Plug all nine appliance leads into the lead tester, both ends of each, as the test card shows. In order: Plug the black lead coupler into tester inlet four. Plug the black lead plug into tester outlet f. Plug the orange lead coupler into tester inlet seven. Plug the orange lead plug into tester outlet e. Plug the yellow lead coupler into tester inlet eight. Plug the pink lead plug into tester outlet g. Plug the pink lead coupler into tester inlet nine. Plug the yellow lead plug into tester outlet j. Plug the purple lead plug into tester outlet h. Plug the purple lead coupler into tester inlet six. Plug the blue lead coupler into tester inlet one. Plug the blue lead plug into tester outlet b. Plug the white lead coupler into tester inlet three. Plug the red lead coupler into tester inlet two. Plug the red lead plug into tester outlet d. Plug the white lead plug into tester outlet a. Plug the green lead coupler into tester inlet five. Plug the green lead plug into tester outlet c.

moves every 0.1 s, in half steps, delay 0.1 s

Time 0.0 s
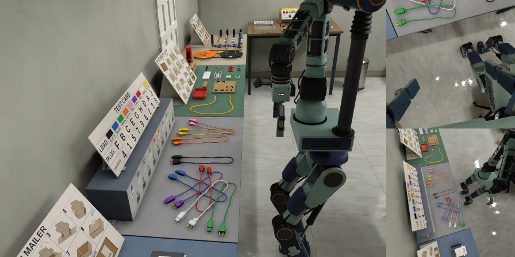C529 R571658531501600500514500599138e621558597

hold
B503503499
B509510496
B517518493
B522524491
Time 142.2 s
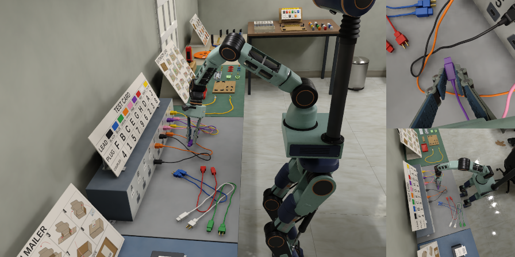C529 R485723628480592467414500551020e536598600

R471474513495566504500
R463488516497566503500
R462500517497566503500
R460508513498566505500
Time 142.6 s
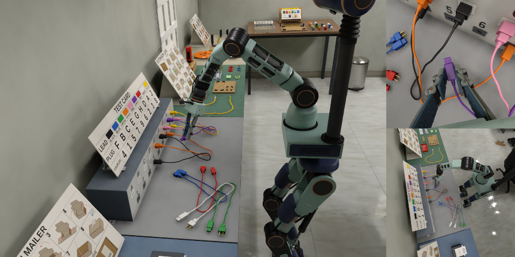C529 R479718632464591479450501587020e539592596

R462516512500568504500
R461524511500566504500
R456534508500560504500
R450540510500552504500
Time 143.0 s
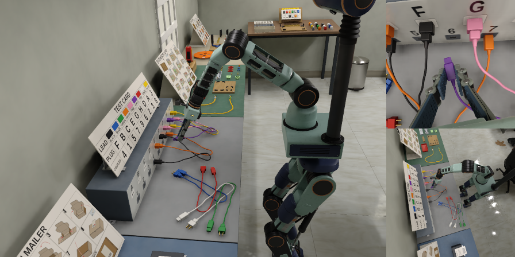C529 R471722634456590496492501600020e538593590

R446530510501530504500
R451516506
R469506503
R490502502500500500500
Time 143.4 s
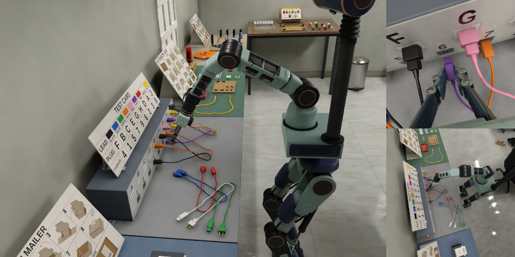C529 R460728636455589507517501599020e532601587

hold
hold
hold
R496500500
R491502499499500498500
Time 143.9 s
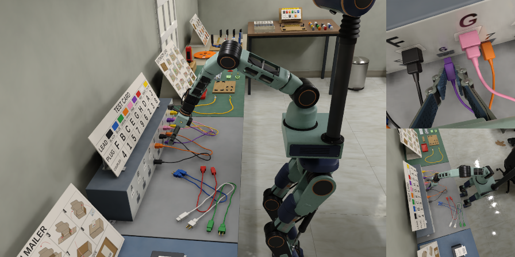C529 R459729637455589507517501599020e531602587

R489502500
R490500502
R489498504
R488500502
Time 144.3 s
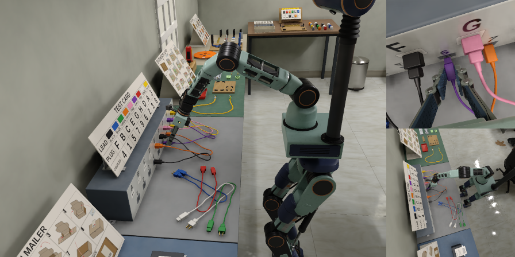C529 R457729637456590507517501599020e530604586

R490500502
R487500501
R485500501
R485500501
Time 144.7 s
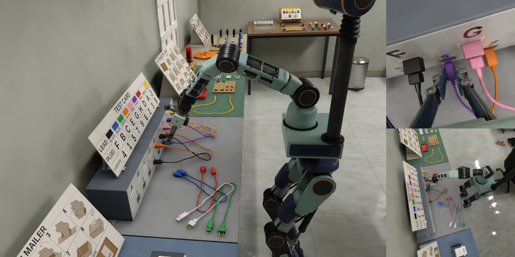C529 R455729637456590507517501599020e530605586

R484500502
R482500503
R477500502
R475500503
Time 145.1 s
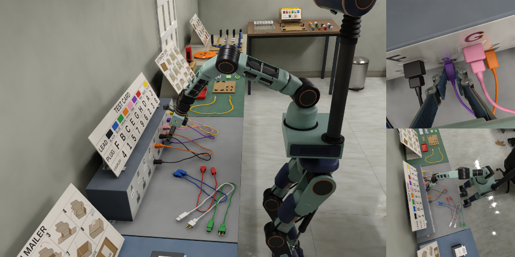C529 R454729637457590506517501599020e529607586

R487500501
R492500501
R497500499
R498500501
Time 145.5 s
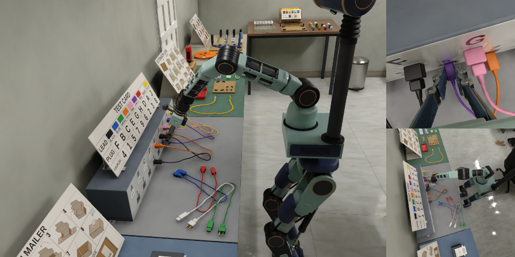C529 R453729637457590507517501599020e529607586

hold
hold
R497500499500500500510
R497500499500500500507
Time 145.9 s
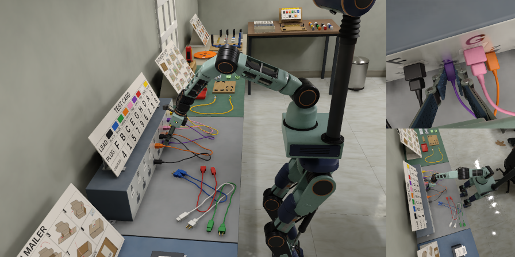C529 R453729637456590507517501599020e529607586

R500500500
hold
R504494500
R516474496
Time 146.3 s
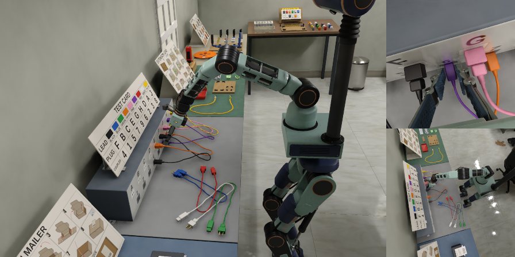C529 R453729637456590507517501599027e529607586

R531450492501500504500
R549426481502502510500
R561416468502504516500
R554434456502510521500
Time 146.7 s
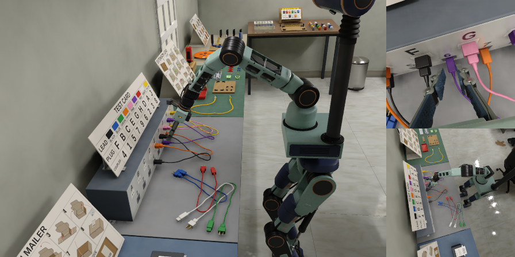C529 R459718635453588508518501598027e536595584

R542456447502514521500e552450450
R534470444501516519500e532478417
R534476422498520518500e535486396
R535484401497524514500e545494382
